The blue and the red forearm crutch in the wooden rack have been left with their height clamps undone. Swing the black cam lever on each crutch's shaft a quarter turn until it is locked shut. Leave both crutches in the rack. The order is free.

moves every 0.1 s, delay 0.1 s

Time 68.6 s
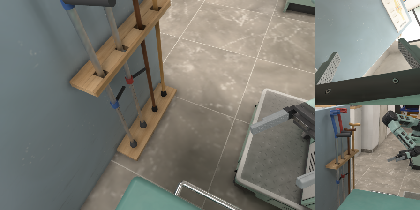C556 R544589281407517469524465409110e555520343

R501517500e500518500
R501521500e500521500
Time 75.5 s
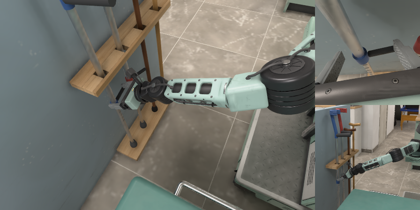C556 R448661370420550533538500593093e566593322

R492522501
R497524498500500501495
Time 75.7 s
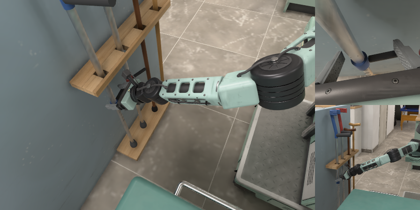C556 R444664371420550532537500593091e563596326

R499525497500500501482
R499524496
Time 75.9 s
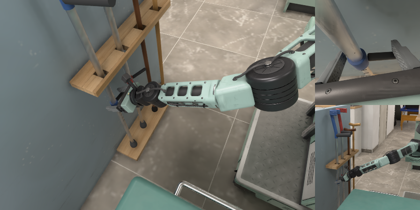C556 R443669371420550532537500593086e562600327

R499522496500500500490
R499519496
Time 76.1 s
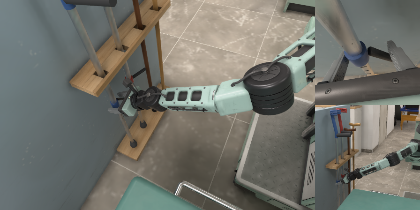C556 R443674370419550532537500593072e562605328

R499515496
R500508497
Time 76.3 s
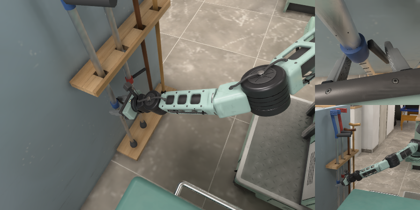C556 R443678369419550532537500593062e562609329

hold
hold
